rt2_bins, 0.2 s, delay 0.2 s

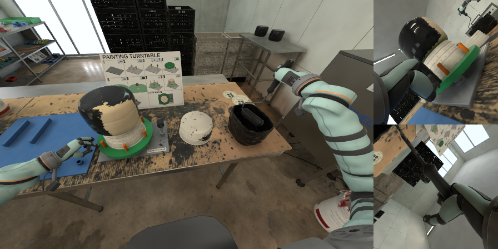R 519 -456 1174, 75 -66 -3, 66 74 14, 9, tips 13 12 105, 16 34 55, 5 33 54. L 484 282 918, 47 -53 -70, -46 53 -71, 0, tips 18 -37 67, 14 -41 105, 5 -36 62. Base. Head -11 40. Camera 141 -16 1362, 66 -14 -74, -19 -98 2

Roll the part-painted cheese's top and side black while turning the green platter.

0 128 128 128 128 128 128 216 128 128 128 128 128 128 128 128 128 129 128 128 128 128 128 255 128 128 128 128 128 128 128 128 128 128 128 128 128 128
